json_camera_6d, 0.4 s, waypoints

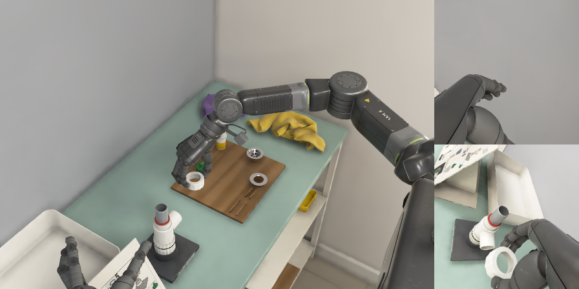R -60 91 1277, -1 75 66, -87 32 -38, 43, tips 15 17 124, 24 75 125, 6 75 125, -10 43 56, -22 42 51. L -172 161 748, 2 -78 62, 100 4 1, 96, tips 15 12 123, 21 -106 124, 4 -106 125, -13 -107 122, -28 -104 102. Base. Camera 1142, 2 -75 -66
{"right": {"position": [-0.060, 0.091, 1.277], "rotation": [0.495, 0.578, -0.648, -0.869, 0.318, -0.380], "gripper": 0.043, "thumb": [0.015, 0.017, 0.124], "index": [0.024, 0.075, 0.125], "middle": [0.006, 0.075, 0.125], "ring": [-0.010, 0.043, 0.056], "little": [-0.022, 0.042, 0.051]}, "left": {"position": [-0.172, 0.161, 0.748], "rotation": [0.029, -0.622, -0.782, 0.999, 0.036, 0.008], "gripper": 0.096, "thumb": [0.015, 0.012, 0.123], "index": [0.021, -0.106, 0.124], "middle": [0.004, -0.106, 0.125], "ring": [-0.013, -0.107, 0.122], "little": [-0.028, -0.104, 0.102]}, "base": [0.000, 0.000, 0.000]}

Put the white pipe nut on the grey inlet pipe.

{"right": {"position": [-0.142, 0.134, 1.200], "rotation": [0.564, 0.555, -0.612, -0.826, 0.365, -0.430], "gripper": 0.028, "thumb": [0.016, 0.030, 0.122], "index": [0.023, 0.067, 0.124], "middle": [0.006, 0.068, 0.124], "ring": [-0.010, 0.043, 0.056], "little": [-0.021, 0.041, 0.052]}, "left": {"position": [-0.172, 0.163, 0.748], "rotation": [0.028, -0.621, -0.783, 0.999, 0.036, 0.007], "gripper": 0.096, "thumb": [0.015, 0.012, 0.123], "index": [0.021, -0.106, 0.124], "middle": [0.004, -0.106, 0.125], "ring": [-0.013, -0.107, 0.122], "little": [-0.028, -0.104, 0.102]}, "base": [0.000, 0.000, 0.000]}
